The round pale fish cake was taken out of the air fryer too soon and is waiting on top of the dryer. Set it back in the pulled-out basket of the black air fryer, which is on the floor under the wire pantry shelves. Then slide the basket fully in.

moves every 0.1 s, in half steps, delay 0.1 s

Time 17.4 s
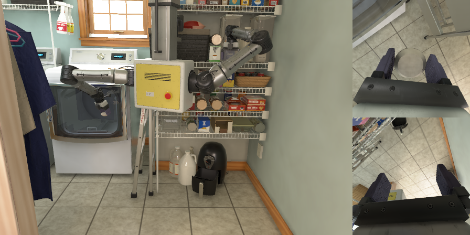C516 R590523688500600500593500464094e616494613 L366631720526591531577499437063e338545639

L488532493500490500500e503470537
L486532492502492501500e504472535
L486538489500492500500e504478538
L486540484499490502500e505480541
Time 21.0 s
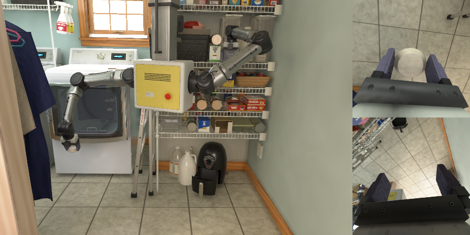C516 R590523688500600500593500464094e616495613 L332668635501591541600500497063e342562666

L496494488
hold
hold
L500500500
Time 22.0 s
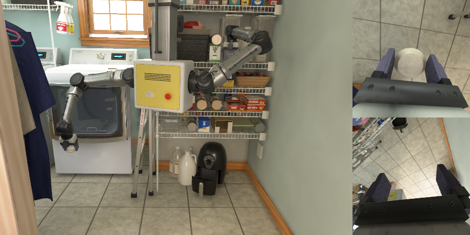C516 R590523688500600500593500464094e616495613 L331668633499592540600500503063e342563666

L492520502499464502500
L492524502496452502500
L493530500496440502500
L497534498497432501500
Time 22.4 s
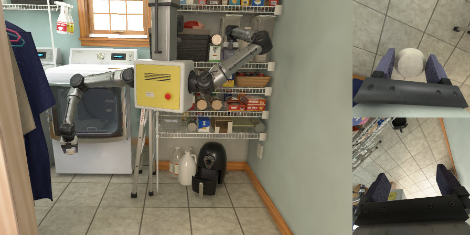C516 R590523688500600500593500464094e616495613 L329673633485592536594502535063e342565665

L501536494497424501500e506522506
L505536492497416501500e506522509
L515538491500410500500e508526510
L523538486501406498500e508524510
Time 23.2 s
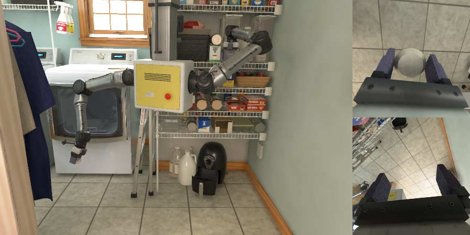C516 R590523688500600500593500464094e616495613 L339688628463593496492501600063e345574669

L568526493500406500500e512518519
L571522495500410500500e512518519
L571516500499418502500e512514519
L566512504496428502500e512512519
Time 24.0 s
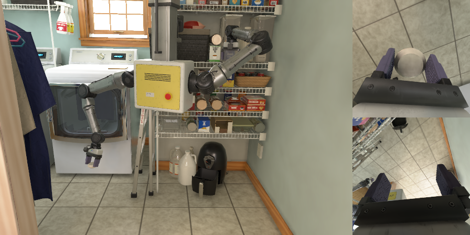C516 R590523688500600500593500464094e616495613 L365694629483592464410500543063e349580676

L521500504497480501500e503502507
L511500502500490500500
hold
hold
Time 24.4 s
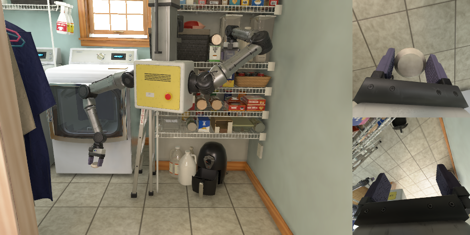C516 R590523688500600500593500464094e616495613 L368694629486591462406500534063e350580677

hold
hold
B498499498
B492497491
B485493480
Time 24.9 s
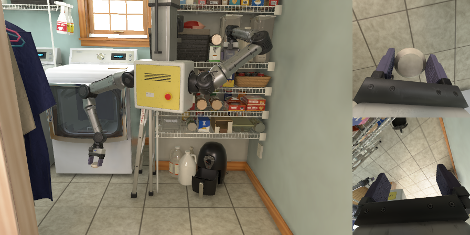C516 R591523687500600500593500463094e616495610 L368694630486592462406500535063e350580677

B477490470
B469486460
B461482452
B455478444
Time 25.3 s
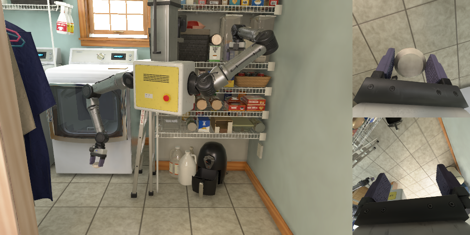C516 R598523666500600500589500455094e616495593 L370694629483592464410500543063e356580677

B451473437
B448467431
L504502498 B445462426
B443458423
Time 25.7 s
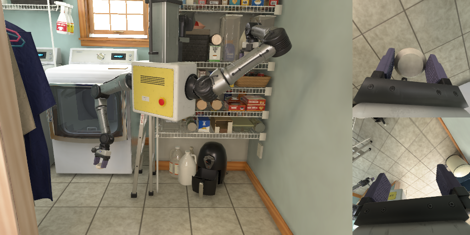C516 R610523613500600500578500438094e611495533 L380694625476592468421500561063e377580675

B444453421
B446449421
B450447421
B454446423
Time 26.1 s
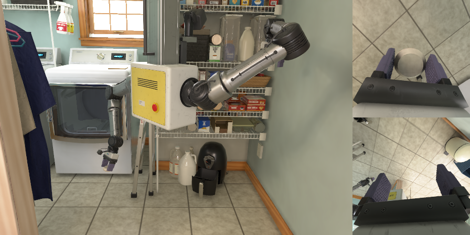C516 R616523560500600500564500423094e603495489 L393695617470592473434500575063e396580669

B460446426
B465448431
B471451436
B476455443
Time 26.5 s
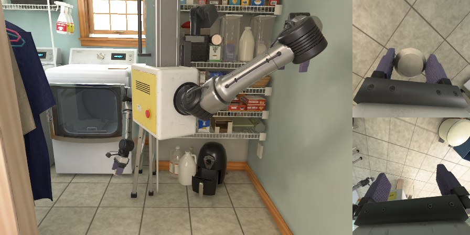C516 R616523499500600500545500411094e584495427 L412695606464591481453500588063e431580653

B482461451
B487468460
B490475468
B493483478
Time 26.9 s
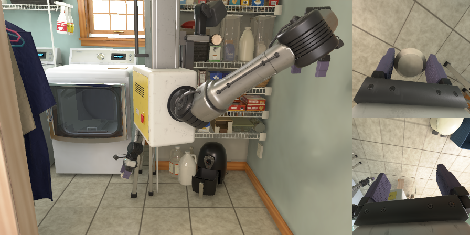C516 R614523470500600500535500406094e575495404 L424695599462591485464500593063e446580645

B497491489
B500499495
B502504492
B503509484
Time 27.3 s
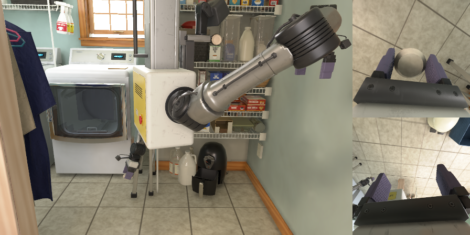C516 R613523463500600500531500405094e571495396 L427695599462591487467500594063e453580643

B503513474
B504517465
B506521457
B507526451
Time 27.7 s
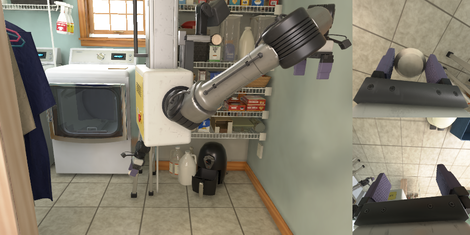C516 R609523459500600500524500403094e564495395 L434695608461591490474500597063e461580649

B506531444
B505535436
B505539431
B504543426
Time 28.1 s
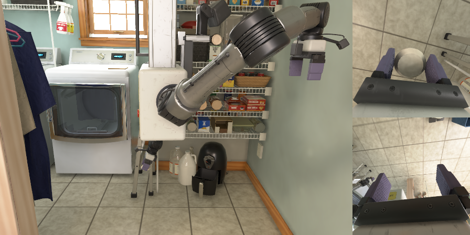C516 R598523451500600500505500400094e540495398 L455695632460591497493500600063e492580668

B501547421
B498550418
B495552415
B492553414
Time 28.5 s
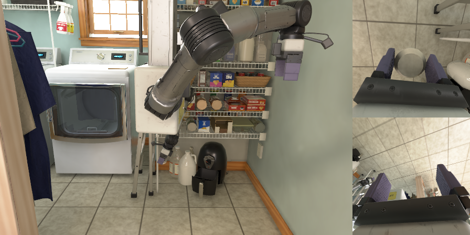C516 R579523447500600500481500402094e509495409 L482695656460591507517500599063e525580682

B489553412
B485552412
B482550413
B480548416
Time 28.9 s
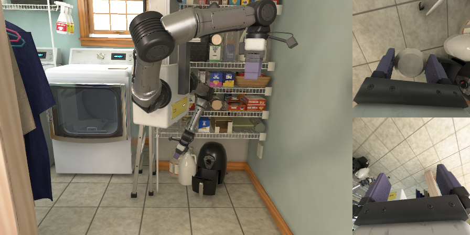C516 R553523449500600500457500410094e475495429 L511694676463591516541500591063e559580690

B478544418
B476540421
B476536425
B476532431
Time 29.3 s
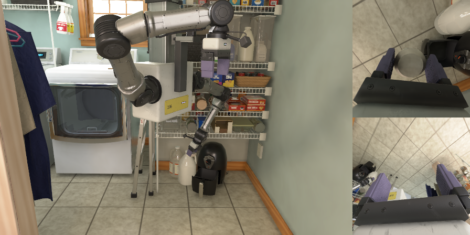C516 R525523456500600500438500422094e445495454 L535694686468591524560500580063e586580689

B477528437
B479523443
B481519450
B484515457
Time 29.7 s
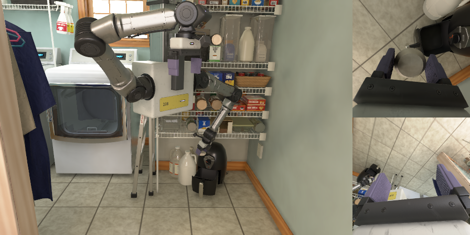C516 R503523465500600500426500433094e424495476 L552694690472591530573500568063e602580684

B486512465
B489508474
B493505483
B497503492
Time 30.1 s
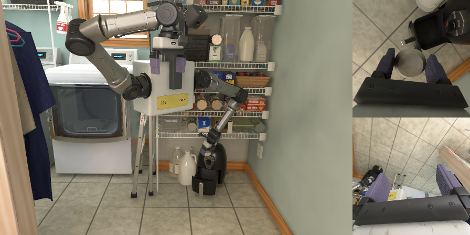C516 R492523469500600500421500439094e414495487 L558694690475591532578500562063e608580680

hold
hold
hold
hold
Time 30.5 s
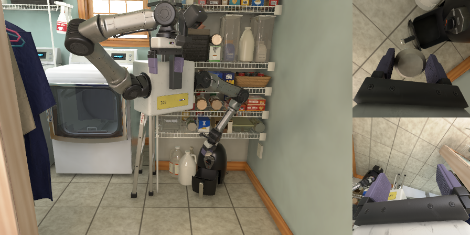C516 R492523469500600500420500440094e414495487 L559695689475591532578500562063e609580680

hold
hold
hold
R500508500e500508500 L500508500e500508500
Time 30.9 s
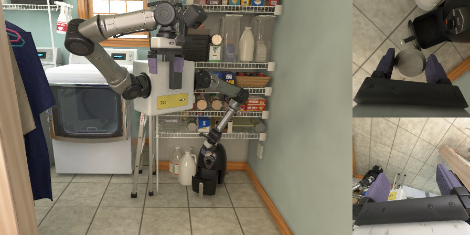C516 R492523469500600500420500440094e414495487 L559695690475591532578500562063e609580680

R500518500e500518500 L500518500e500518500
R500530500e500532500 L500530500e500530500
R500540500e500540500 L500538500e500538500
R500550500e498546499 L500548500e498548499
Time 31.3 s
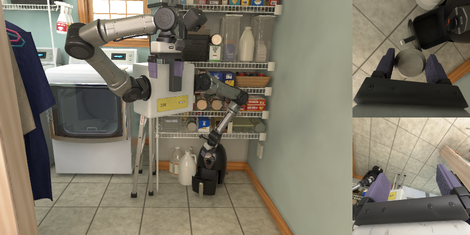C516 R492527469500600500420500440094e414498487 L559699690475591532578500562063e609584680

R500556500e497548498 L500554500e498554496
R500550500e498546499 L500550500e499550497
R500544500e500544500 L500544500e500544500
R500540500e500544500 L502542501e499542502
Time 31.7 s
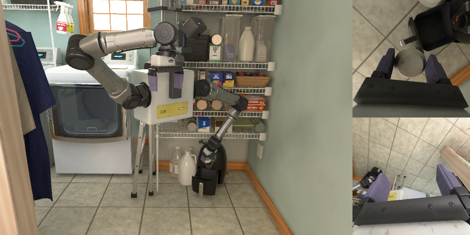C516 R492539469500600500420500440094e414510487 L559711689475591532578500562063e608596679

R500544500e500544500 L502544501e500542500
R500546500e500544500 L500544500e500544500
R500542500e500544500 L498542499e500542500
R500542500e500544500 L500542500e500542500
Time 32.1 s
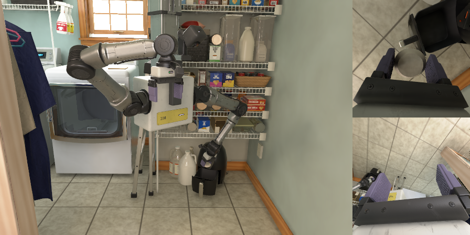C516 R492548469500600500420500440094e414519487 L559720689475591532578500562063e608605679

R500544500e500544500 L502542501e500542500
R500546500e500544500 L502544501e500544500
R500542500e500544500 L500542500e500542500
R500540500e500542500 L500542500e500542500
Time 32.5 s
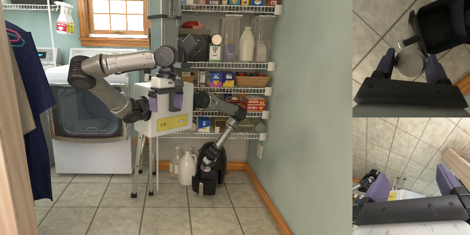C516 R492557469500600500420500440094e414528487 L559729690475591532578500562063e608614679

R500540500e500540500 L500538500e500540500
R500540500e500540500 L500540500e500540500
R500542500e500542500 L500540500e500540500
R500542500e500542500 L500542500e500542500
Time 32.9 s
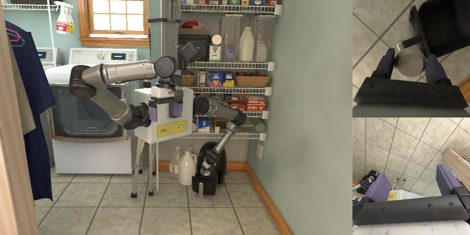C516 R492566469500600500420500440094e414537487 L559737690475591532578500562063e608623679

R500538500e501540503 L500538500e501538503
R500530500e502538504 L500530500e502532504
R500518500e502526504 L500518500e502520504
hold
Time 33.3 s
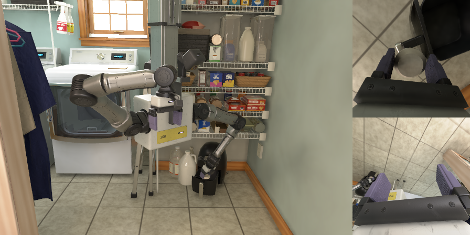C516 R491572469500600500420500440094e414543487 L559744690475591532579500562063e609629680

L500502500
R500502500
hold
hold
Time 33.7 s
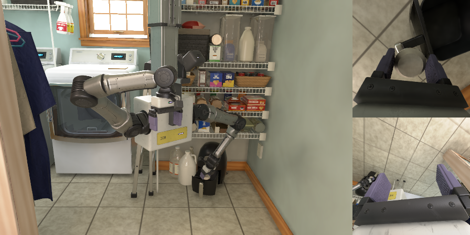C516 R492572469500600500420500440094e414544488 L559744690475591532578500562063e609629680

L500496523500508500500
L499492551500516500500
L502498579500524500500
L506508596500528500500
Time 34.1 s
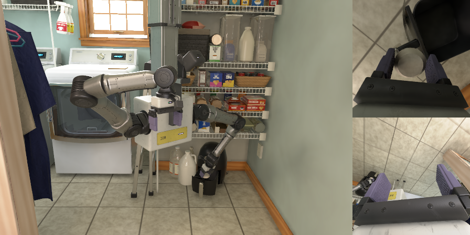C516 R492572469500600500420500440094e414544488 L559743698478592534584500554063e608629682

L515524597500526500500
L521538587502520501500
L525548573502512501500
L526550561
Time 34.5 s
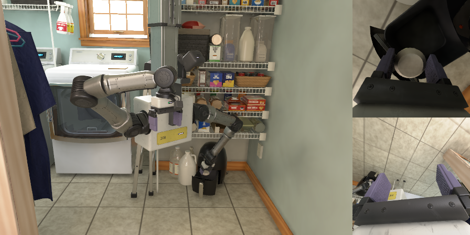C516 R491572470500600500420500440094e414544488 L562749715483591537591501542063e605633683

L519554549
L512558538
L505562529
L501564524
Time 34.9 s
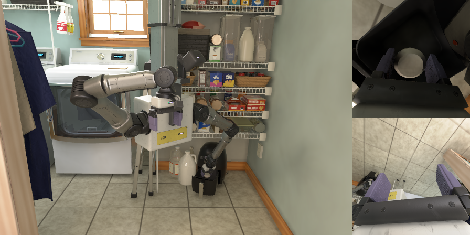C516 R492572470500600500420500440094e414544488 L566762726483591537591501541063e597646684

L501562522
L500556519
L499550516
L499548513
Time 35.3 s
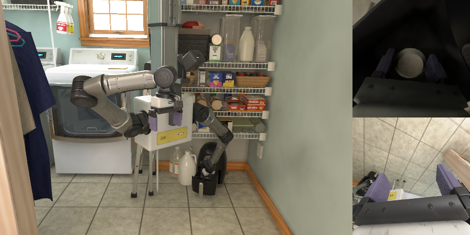C516 R491572469500600500420500440094e414544488 L566773729483591537591501541063e589655683

L500546512
L498546511
L498542511
L497534508
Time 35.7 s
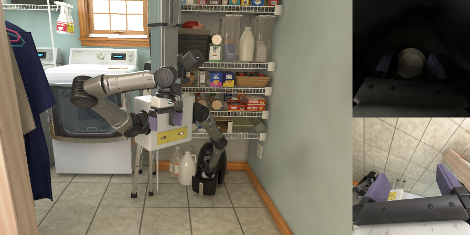C516 R492572469500600500420500440094e414544488 L565784732483591537591501541063e576668680

L500520504
hold
hold
hold
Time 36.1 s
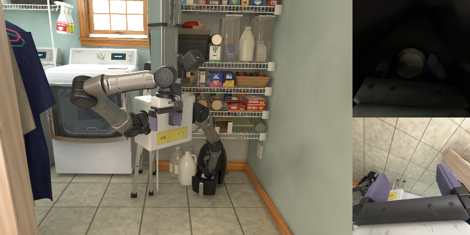C516 R492572470500600500420500440094e414544488 L565786733483591537591500541063e572671679

L498504499500500500514
hold
hold
hold
